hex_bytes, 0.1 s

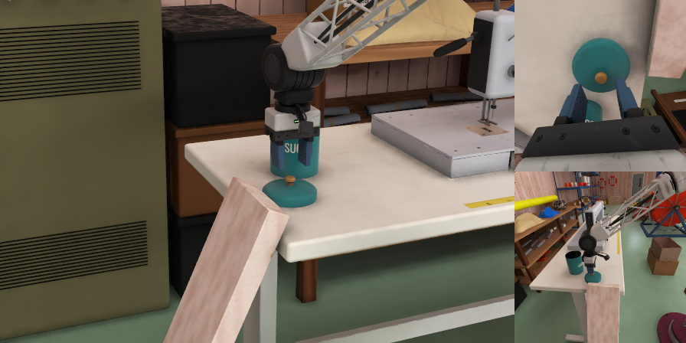R 74 540 1522, 0 100 0, -92 0 -39, 46. Camera 620, 0 35 94, 100 -1 0

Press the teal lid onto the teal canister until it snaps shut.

802802813800800800824
